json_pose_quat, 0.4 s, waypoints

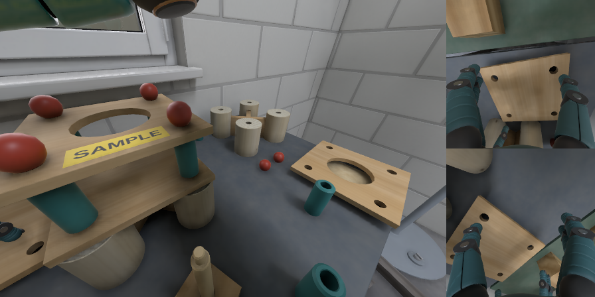R 418 131 89, -9 7 -99, -65 75 12, 126, tips 0 -75 146, 12 74 147, -12 74 147. L 560 239 92, -9 4 -100, 94 -31 -10, 126, tips 0 75 146, 12 -74 147, -12 -74 147. Base. Head -46 34. Camera 170 -63 302, 58 -59 -57, -72 -70 0
{"right": {"position": [0.418, 0.131, 0.089], "rotation": [0.031, 0.352, -0.934, -0.051], "gripper": 0.126, "thumb": [0.000, -0.075, 0.146], "index": [0.012, 0.074, 0.147], "middle": [-0.012, 0.074, 0.147]}, "left": {"position": [0.560, 0.239, 0.092], "rotation": [0.043, -0.810, -0.584, 0.024], "gripper": 0.126, "thumb": [0.000, 0.075, 0.146], "index": [0.012, -0.074, 0.147], "middle": [-0.012, -0.074, 0.147]}, "base": [0.000, 0.000, 0.000], "head": [-0.797, 0.601]}

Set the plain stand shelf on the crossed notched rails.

{"right": {"position": [0.419, 0.131, 0.078], "rotation": [0.032, 0.355, -0.933, -0.049], "middle": [-0.012, 0.073, 0.147]}, "left": {"position": [0.560, 0.238, 0.080], "rotation": [0.042, -0.810, -0.584, 0.023]}}
